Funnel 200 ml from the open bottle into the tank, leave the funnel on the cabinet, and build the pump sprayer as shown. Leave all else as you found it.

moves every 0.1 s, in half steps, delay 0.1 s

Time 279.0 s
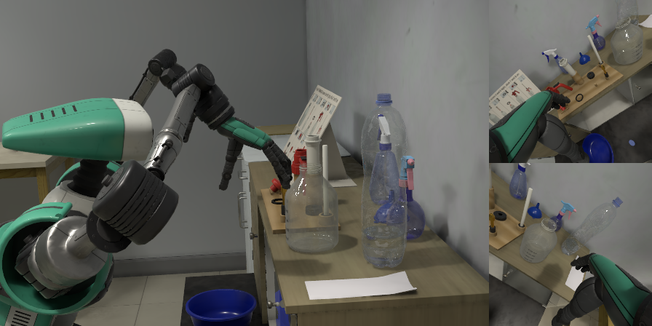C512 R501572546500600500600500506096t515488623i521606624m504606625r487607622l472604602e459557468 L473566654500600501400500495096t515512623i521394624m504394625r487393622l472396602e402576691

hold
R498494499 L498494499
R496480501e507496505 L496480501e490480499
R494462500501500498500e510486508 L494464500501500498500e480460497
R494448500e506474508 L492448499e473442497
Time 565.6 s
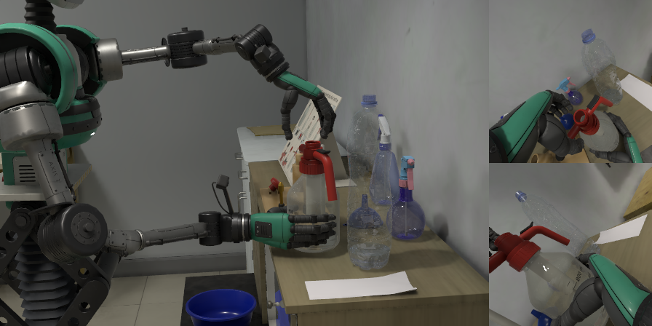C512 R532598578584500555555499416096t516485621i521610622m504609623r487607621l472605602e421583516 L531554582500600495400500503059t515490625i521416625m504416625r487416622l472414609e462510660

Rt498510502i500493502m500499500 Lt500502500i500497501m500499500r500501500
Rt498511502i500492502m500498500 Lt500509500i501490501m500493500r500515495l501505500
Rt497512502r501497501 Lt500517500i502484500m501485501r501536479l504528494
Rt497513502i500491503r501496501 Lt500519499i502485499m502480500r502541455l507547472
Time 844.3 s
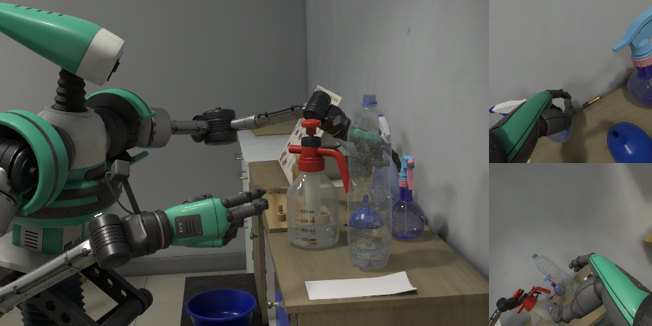C512 R492567503545500589589491455087t515496625i523597626m506598625r490540566l478539559e373606480 L575590630517598508403518485000t533422594i529390621m506460564r490463558l478462555e479564678

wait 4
Lt500501502i499500501
Lt499513514i496501501m500500501r500500501
Lt495539528i492502502m500499505l501500501
Lt489574529i489504502m501500506r500498504l501500502
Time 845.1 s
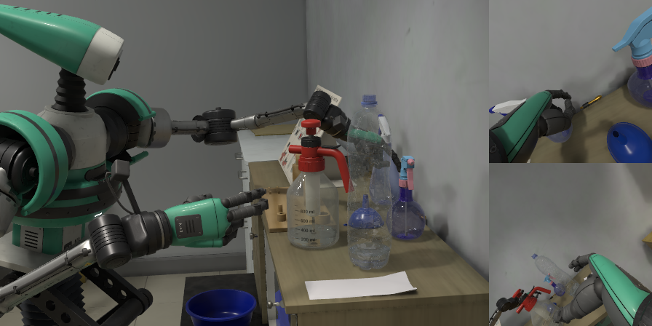C512 R492567503545500589589491455087t515496625i523597626m506598625r490540566l478539559e373606480 L575590630517598508403518485000t533424598i528390622m506460564r490463559l478462555e479564678

Lt487569518m501498508r500499504l501499503
Lt486556502i494503501r500497506l501500502
Lt491528495m500497504l501500502
hold
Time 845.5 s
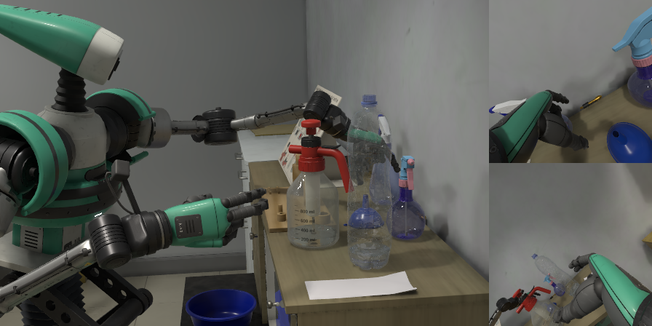C512 R492567503545500589589491455087t515496625i523597626m506598625r490540566l478539559e373606480 L575590630517598508403518485058t520499627i517394624m507458572r490461563l479462557e479564678

hold
L504496502495488495500l500499501
L508494503489478493500t500501500
L512492501485470490500
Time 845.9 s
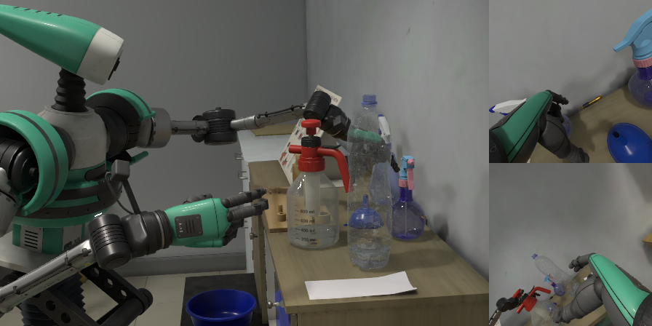C512 R492567503545500589589491455087t515496625i523597626m506598625r490540566l478539559e373606480 L576590630518598507403519482071t515512623i515394624m506456574r490459566l479462559e480564678

L514490504483468488500
L514490504484466486500
L512490503483466488500
L512492501483466488500
